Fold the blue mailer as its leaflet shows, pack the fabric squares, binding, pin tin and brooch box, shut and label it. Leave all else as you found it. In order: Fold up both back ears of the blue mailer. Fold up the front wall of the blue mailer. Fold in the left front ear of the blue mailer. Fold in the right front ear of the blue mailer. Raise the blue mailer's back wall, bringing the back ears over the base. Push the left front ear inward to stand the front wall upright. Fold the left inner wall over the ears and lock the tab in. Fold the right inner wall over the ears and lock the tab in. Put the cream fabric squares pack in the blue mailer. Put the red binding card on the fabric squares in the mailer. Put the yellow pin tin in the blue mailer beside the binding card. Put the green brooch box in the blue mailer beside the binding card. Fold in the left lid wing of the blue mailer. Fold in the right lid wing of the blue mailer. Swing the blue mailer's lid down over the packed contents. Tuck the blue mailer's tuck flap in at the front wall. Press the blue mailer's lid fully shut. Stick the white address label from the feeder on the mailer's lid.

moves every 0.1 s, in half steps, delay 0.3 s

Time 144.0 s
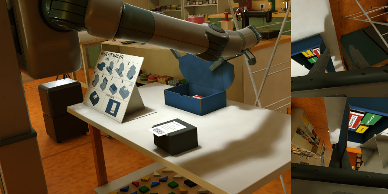C516 R567582619456559568419506442002e543534507 L548581670550581470578472555064e432513670

L498506411460508492500e506554486
L521504413462508490500
L539504418466508489500
L549506424469506494500
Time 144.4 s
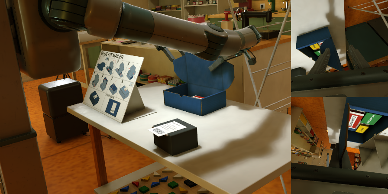C516 R567582618454559567420505440003e543534508 L540582660550575457580479557063e423517672

L553510431475502501500
L548512443483500505500
L537512454487500506500
L522508469493500504500
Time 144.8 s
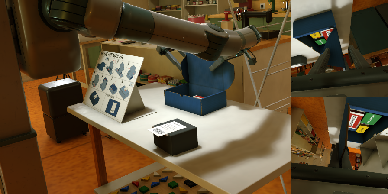C516 R567582619456559568419505442003e543534507 L544584648551563441581487557064e427525669

hold
hold
hold
hold
